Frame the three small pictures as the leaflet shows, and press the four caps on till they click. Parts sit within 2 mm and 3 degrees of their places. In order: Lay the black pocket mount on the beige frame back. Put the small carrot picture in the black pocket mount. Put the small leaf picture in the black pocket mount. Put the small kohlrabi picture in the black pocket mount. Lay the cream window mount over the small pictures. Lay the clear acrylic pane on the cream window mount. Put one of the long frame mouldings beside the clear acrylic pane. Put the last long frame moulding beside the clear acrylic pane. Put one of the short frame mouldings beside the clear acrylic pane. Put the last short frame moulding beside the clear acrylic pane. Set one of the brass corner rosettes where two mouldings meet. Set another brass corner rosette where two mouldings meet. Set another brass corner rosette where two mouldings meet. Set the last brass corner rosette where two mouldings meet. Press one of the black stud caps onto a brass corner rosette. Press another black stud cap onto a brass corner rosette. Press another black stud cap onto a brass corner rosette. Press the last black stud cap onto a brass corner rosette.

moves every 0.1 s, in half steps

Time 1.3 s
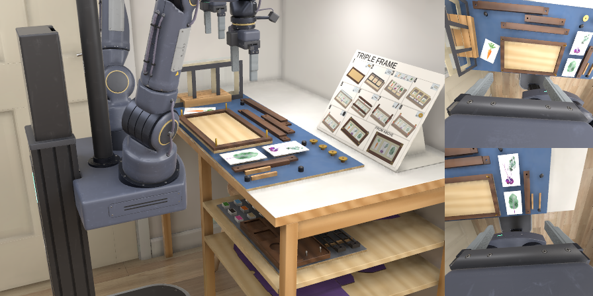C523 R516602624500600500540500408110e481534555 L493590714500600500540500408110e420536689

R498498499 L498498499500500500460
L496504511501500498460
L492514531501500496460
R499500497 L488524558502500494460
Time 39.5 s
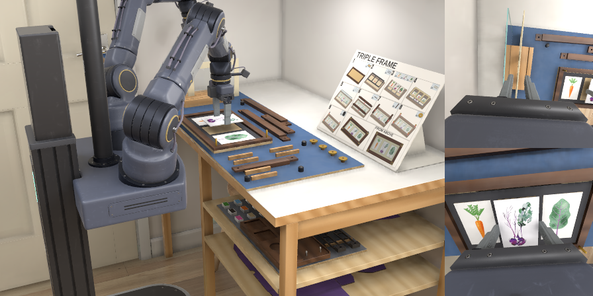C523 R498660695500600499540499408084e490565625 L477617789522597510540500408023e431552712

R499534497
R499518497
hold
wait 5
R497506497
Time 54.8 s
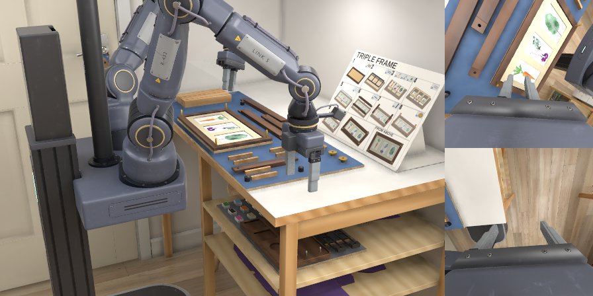C523 R547644536500600500540500408092e484538541 L502641731489592462443463427024e448558713

L459466598517454494500
L457464597517454494500
L456464599518452492500
L454466598517452494500
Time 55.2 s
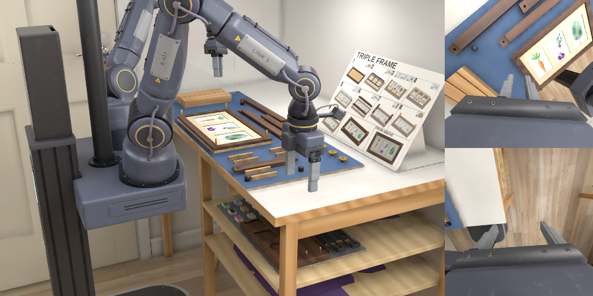C523 R547644537500600500540500408092e484538541 L494633753506596473472476407024e439555713

L455464602517452494500
L456464599517454494500
L454464598517454494500
L454464598516456493500
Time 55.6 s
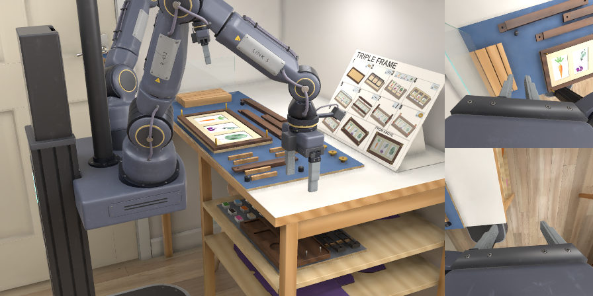C523 R547644537500600500540500408092e484538541 L484625775517598490506489401024e434555715

L454466598516456493500
L455470596516458493500
L460478583515466495500
L471500555510478497500
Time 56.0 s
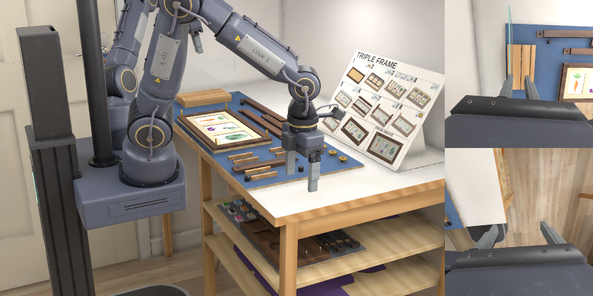C523 R547644537500600500540500408092e484538541 L474619796522597507536499407024e432559719

L489522522505490498500
L497520503
L499508497
hold
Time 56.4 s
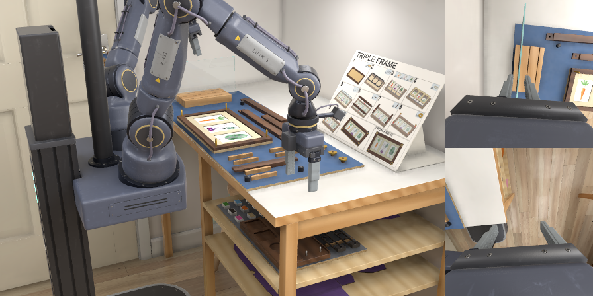C523 R547644537500600500540500408092e484538541 L473623799522597510540500408024e432559720

L499498497
hold
hold
L499512497
L501528498
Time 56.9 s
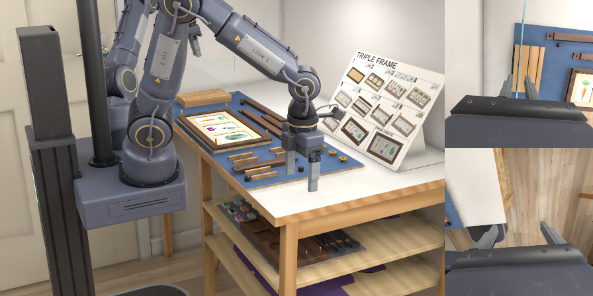C523 R547644537500600500540500408092e484538541 L473624799522597510540500408024e432559720

L500534500
L498532499
L498530499
L499528497
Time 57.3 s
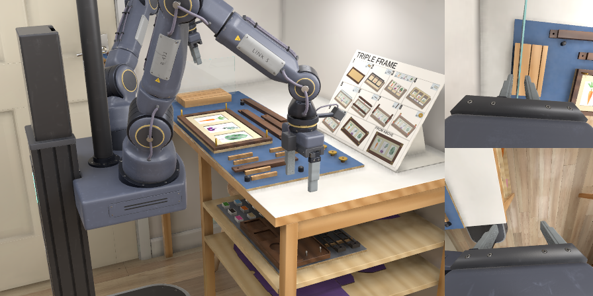C523 R547644537500600500540500408092e484538541 L473633799522597510540500408024e432561721

L499514497
hold
hold
L498498499500500500476
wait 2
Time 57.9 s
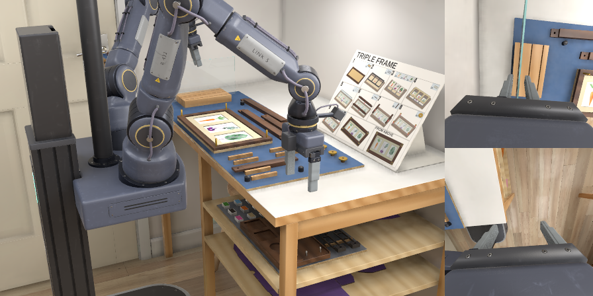C523 R547644537500600500540500408092e484538541 L473634799522597510540500408024e432561722

L499498497
hold
hold
hold
hold
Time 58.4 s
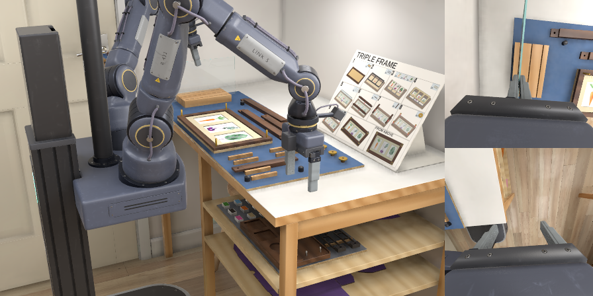C523 R547644537500600500540500408092e484538541 L473634799522597510540500408002e432561721

L498476499
L498452499
L499428497
L500418489500502500500
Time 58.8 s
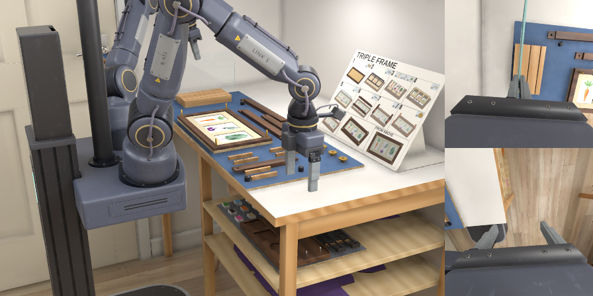C523 R547644537500600500540500408092e484538541 L473625799522597510540500408002e432560720

L508430458495516502500
L518450423488530502500
L526476398486540503500
L525496389485544505500
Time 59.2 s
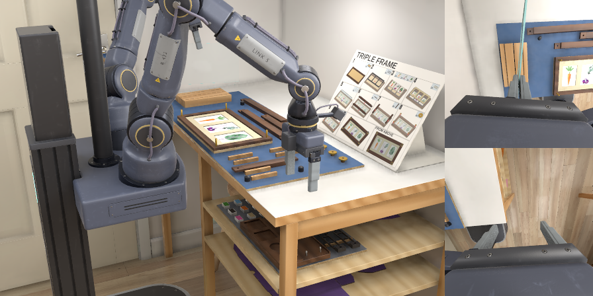C523 R547644537500600500540500408092e484538541 L477615785521598499521494402002e431553715

L526506386483546506500
L524506387483546506500
L525506385481548505500
L523506389481548505500
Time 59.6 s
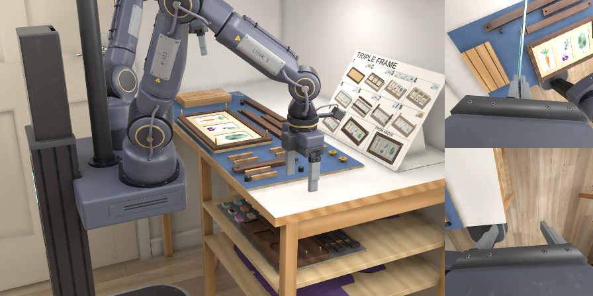C523 R547644537500600500540500408092e484538541 L482616760513597480487482403002e429548709

L522506390483548506500
L522506390483548506500
L522504390481550505500
L522504392481548505500
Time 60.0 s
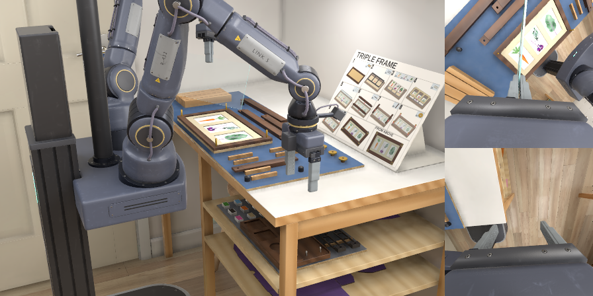C523 R547644537500600500540500408092e484538541 L488618736498594465454468417002e431546706

L522506392483546506500
L520506390483548506500
L522504390483548506500
L519504398483544504500
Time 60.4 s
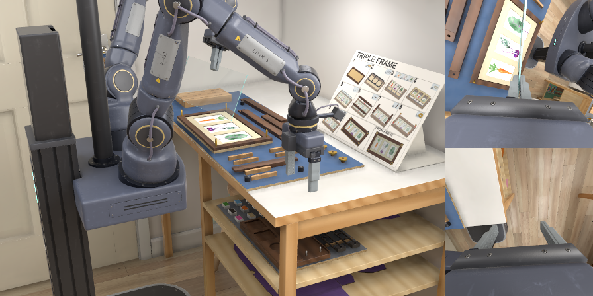C523 R547644537500600500540500408092e484538541 L493619713480588457430457444002e437547704

L518508408485538505500
L513512424488530504500
L510524448491520501500
L504536474496510500500
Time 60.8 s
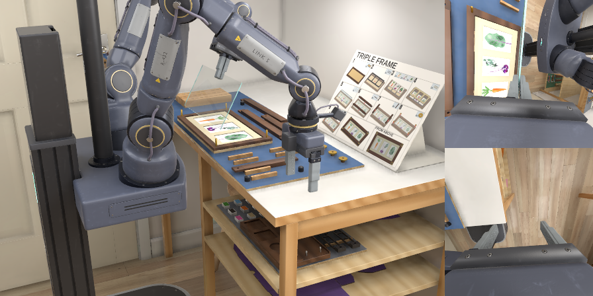C523 R547644536500600500540500408092e484538541 L496623696467584456420451466002e443548703

L501540492
L498534499
L497520501
hold
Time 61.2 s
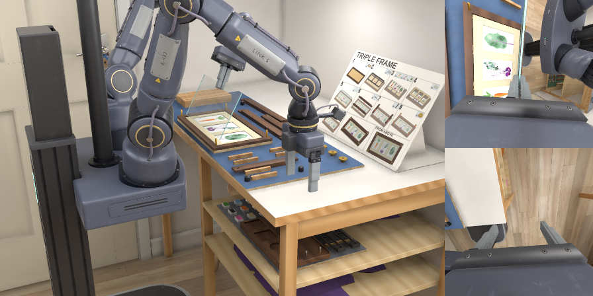C523 R547644536500600500540500408092e484538541 L496630695467583456420450467002e446550705

hold
hold
hold
hold
L497498501
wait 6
L496504500497502501500
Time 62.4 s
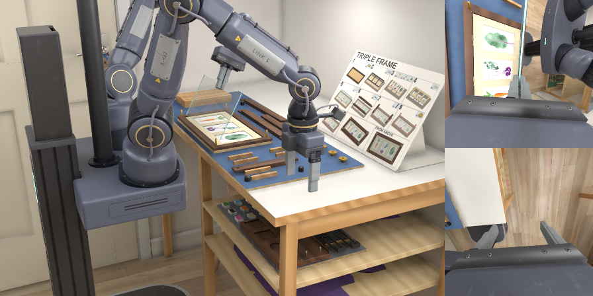C523 R547644536500600500540500408092e484538541 L496631695467583456420450467002e446550705

L494510500
L493510501499500502500
L496506500502500501500
L497506497504500501500
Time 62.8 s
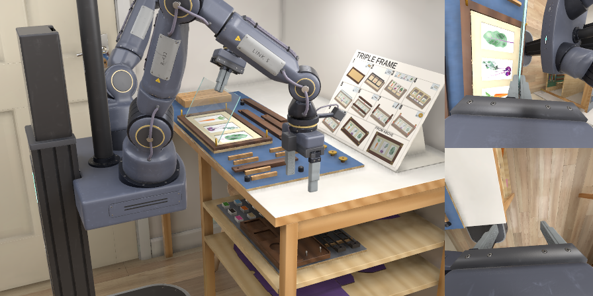C523 R547644536500600500540500408092e484538541 L495633695466583456420450467002e446551705

L499508493506500502533
hold
hold
L498498499500500500500
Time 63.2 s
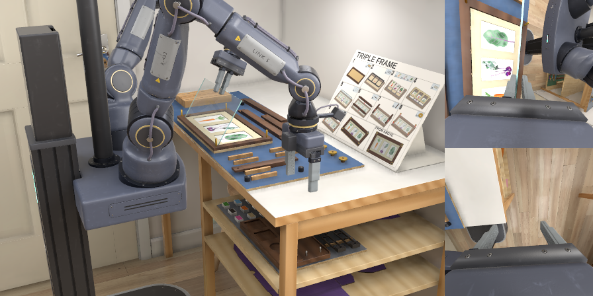C523 R547644536500600500540500408092e484538541 L496634695465584458421450466019e447551705

hold
hold
L500502500
L511512504
